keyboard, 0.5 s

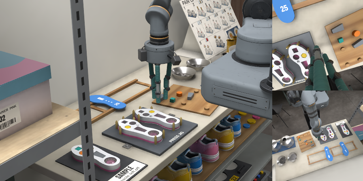R 68 673 1445, 0 100 -1, 20 1 98, 30. Camera 740, -1 41 91, 100 2 0

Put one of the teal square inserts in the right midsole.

> d49 f14 w70 q11
